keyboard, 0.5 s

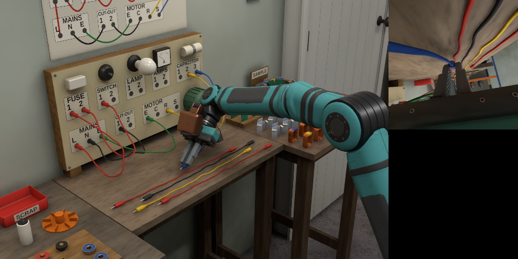R -44 689 1287, -45 62 -64, 82 1 -57, 10. Base. Camera 723, -1 41 91, 100 3 0

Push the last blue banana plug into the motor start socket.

> d30 r31 s23 i9 e28 l2 x10
